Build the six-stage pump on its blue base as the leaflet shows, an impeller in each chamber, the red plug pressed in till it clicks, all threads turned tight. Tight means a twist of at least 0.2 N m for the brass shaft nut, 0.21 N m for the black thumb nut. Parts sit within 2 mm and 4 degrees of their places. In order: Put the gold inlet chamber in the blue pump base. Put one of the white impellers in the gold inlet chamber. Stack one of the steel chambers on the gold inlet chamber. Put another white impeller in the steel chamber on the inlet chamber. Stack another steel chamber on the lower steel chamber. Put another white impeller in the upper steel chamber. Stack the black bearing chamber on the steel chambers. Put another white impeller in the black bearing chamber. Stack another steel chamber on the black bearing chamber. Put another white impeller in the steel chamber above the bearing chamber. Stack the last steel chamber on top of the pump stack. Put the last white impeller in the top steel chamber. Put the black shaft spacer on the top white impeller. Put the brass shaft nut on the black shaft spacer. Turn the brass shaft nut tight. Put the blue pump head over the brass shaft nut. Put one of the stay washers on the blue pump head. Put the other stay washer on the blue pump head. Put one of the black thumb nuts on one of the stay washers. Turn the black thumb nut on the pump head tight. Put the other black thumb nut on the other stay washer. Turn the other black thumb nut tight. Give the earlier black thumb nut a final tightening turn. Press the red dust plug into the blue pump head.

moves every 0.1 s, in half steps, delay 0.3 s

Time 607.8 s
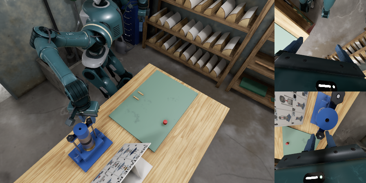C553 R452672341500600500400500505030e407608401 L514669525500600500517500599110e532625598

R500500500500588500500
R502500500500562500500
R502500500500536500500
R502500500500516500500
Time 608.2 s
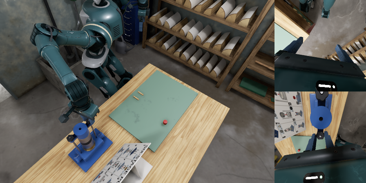C553 R451672341499600500417500556028e410604402 L514669525500600500517500599110e532625598

hold
hold
R500500498500534498500
R500500498500562498500
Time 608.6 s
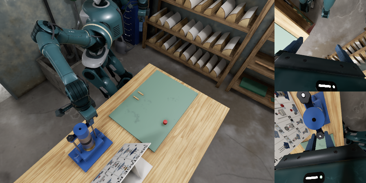C553 R451672341499600500430500571028e411603402 L514668525500600500517500599110e532625598

R500500498500572500500
R502500500500566500500
R502500500498544500500
R500500498498518500500
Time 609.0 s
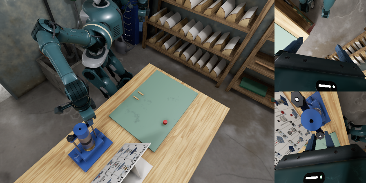C553 R451672341500600500453500588029e414600403 L514668525500600500517500599110e532625598

hold
R500500498500502500500
hold
hold
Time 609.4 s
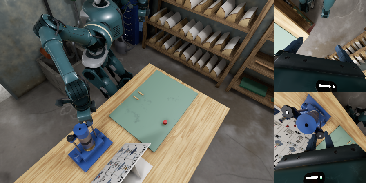C553 R452672341500600499476501597027e415598404 L514669525500600500517500599110e532625598

R500500498500502500510
R500500498500502500508
hold
hold
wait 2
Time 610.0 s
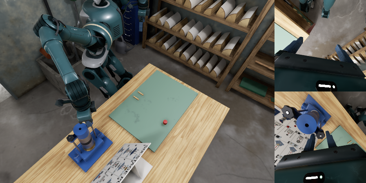C553 R452672341500600499477501597035e415598404 L514669525500600500517500599110e532625598

R498486500
R497474497500492500505
R484476480500460500500
R469486463500426500500
R458496448500406500500
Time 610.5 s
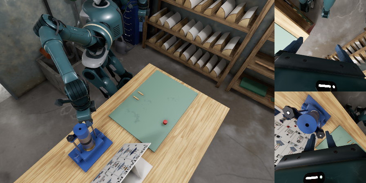C553 R451669340500600499475501597039e415598404 L514669525500600500517500599110e532625598

R453500443500396500500
R453502445500392502500
R454500447500394502500
R464500457500416502500
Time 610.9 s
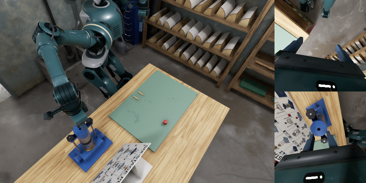C553 R445667332500600500429500570040e413604401 L514668525500600500517500599110e532625598

R476500470500442502500
R489500485498468500500
R495500495498488500500
hold
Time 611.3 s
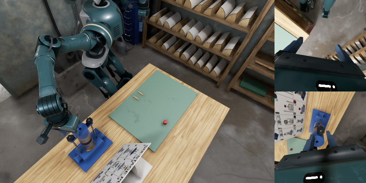C553 R436667321499600500400499507040e413615393 L514668525500600500517500599110e532625598

hold
hold
hold
hold
R502508500
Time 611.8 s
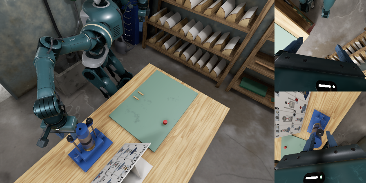C553 R435667321500600499400500501040e413615393 L514669525500600500517500599110e532625598

R502516498
R500520498
R500518498
R500512500
R500506500500502500479
R500502500500516500500
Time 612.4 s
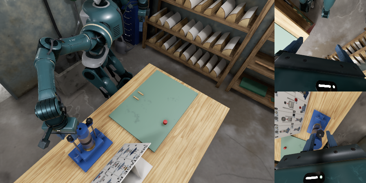C553 R435670320500600499400500501040e413616392 L514669525500600500517500599110e532625598

R500500500500534500500e500502498
R500500500500558500500
R500500500500582500500
R500500500500596500500
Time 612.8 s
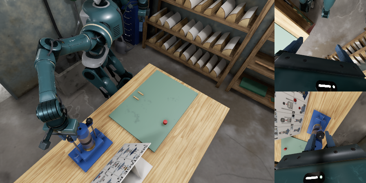C553 R435672321500600499400500509029e413616392 L514669525500600500517500599110e532625598

R500500500500598500500
R500500500500598500500
R500500500500594500500
R502500500500572500500
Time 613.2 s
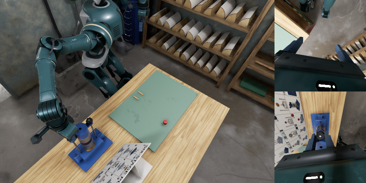C553 R435672321499600499422500563029e415614393 L514668525500600500517500599110e532625598

R502500500500546500508
R500500500500510498500
R500500500500478500500
R500500500500444500500
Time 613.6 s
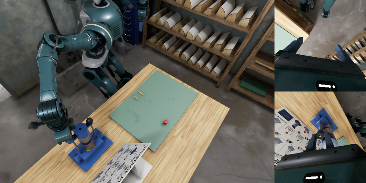C553 R435672321499600499469500595028e417611393 L514668525500600500517500599110e532625598

R500500500500418500500
R500500500500406500500
R500500500500404500500e487520495
R500500500500404502500
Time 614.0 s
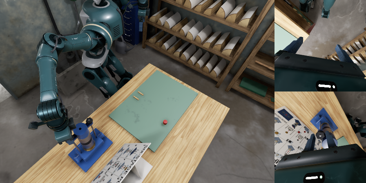C553 R435672321499600499455500589035e416612393 L514668525500600500517500599110e532625598

R500500500500408502500
R500500500500430500500
R500500498500456500483
R500500500500498500500
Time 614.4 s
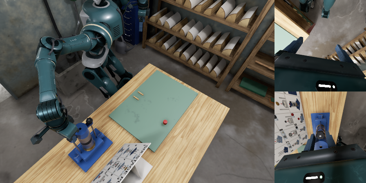C553 R435672321499600499405499531035e413616392 L514669525500600500517500599110e532625598

R500500500500536500500
R500500500500576500500
R500500500500598500500
R500500500500586500500
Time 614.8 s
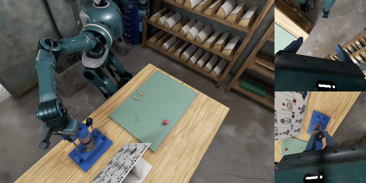C553 R435672321499600499400499508029e413617392 L514668525500600500517500599110e532625598

R502500500500562500500e502496500
R500500500500538500500
hold
hold
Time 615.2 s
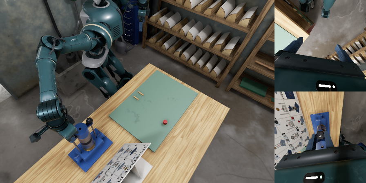C553 R435672321499600500423500564027e415614393 L514668525500600500517500599110e532625598

R500500498500534500500
R500500500500564500500
R500500500500574500500
R502500500500570500500
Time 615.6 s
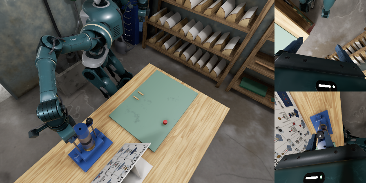C553 R435672321499600500431500573027e415614393 L514669525500600500517500599110e532625598

R500500498500546500500
R500500498500520500500
hold
hold
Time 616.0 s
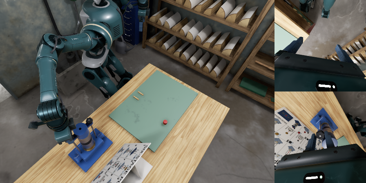C553 R435672321499600500473500596029e417611393 L514669525500600500517500599110e532625598

R500500500498486500510
R500500500498466500507
R500500500500440500500
R500500500502418500500
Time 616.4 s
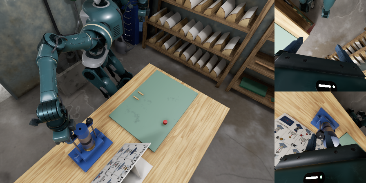C553 R435672321499600500477500597028e417611393 L514668525500600500517500599110e532625598

R500500498500406500500
R500500500500404500500
R500500500500404500500
R500502500500410500500
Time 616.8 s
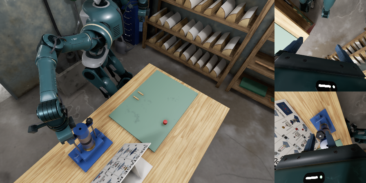C553 R435672321499600500440500580035e415613393 L514669525500600500517500599110e532625598

R500502500500430500500
R502500500500456500483
R502498500500492500500
R500500500500524500500
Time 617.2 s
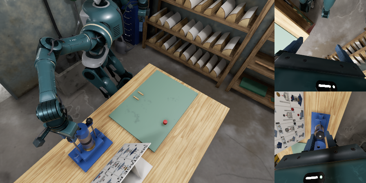C553 R435672320500600500403500523035e413616392 L514669525500600500517500599110e532625598

R500500500500560500500e502498500
R500500500500586500500
R500500500500598500500
R500500500500600500500
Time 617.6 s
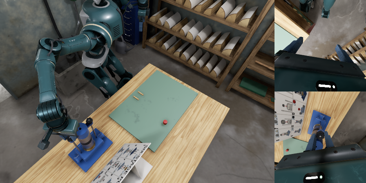C553 R435672321500600500401500512027e413616392 L514668525500600500517500599110e532625598

R502500500500600500500
R500500500500594500500
R500500498500574500500
R500500498500552500500
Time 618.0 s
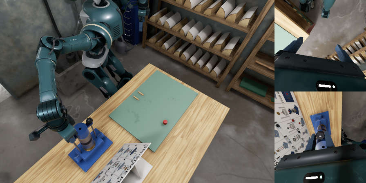C553 R435672321499600500435500576027e415613393 L514668525500600500517500599110e532625598

R500500500500528500500
hold
hold
R500500498500502500510
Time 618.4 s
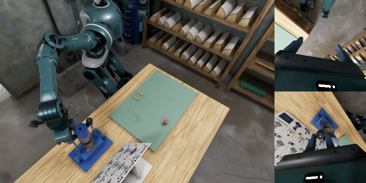C553 R435672321499600500472500596029e417611393 L514668525500600500517500599110e532625598

R500500498500502500506
hold
hold
hold
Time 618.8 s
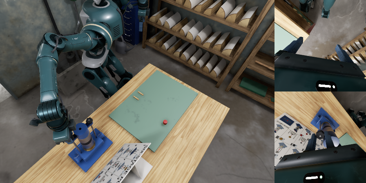C553 R435672321499600500476500597029e417611393 L514669525500600500517500599110e532625598

hold
R500484502
R503468503500494500500
R528460514498466500500
R553468530500432500500
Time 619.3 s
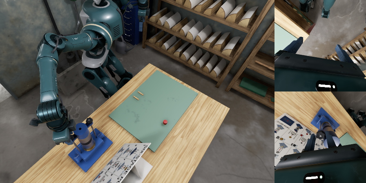C553 R435672320499600500477500597034e417611393 L514669525500600500517500599110e532625598

R573482541500406500500e490492510
R582494547500394500500e489502504
R586500548500388500500
R588502548502388500500
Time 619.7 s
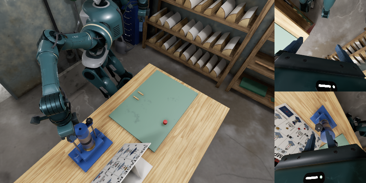C553 R443664325499600499446500584034e417608395 L514669525500600500517500599110e532625598

R596508550502388500500
R601518551500394498503
R606530550500414498500
R609542547500436500500
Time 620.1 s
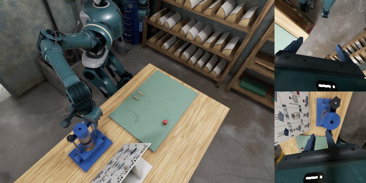C553 R462664335499600499401499517034e417610394 L514668525500600500517500599110e532625598

R607552542500458500500
R606558540502472498500
R602560537502478498500
R599558534500480498500
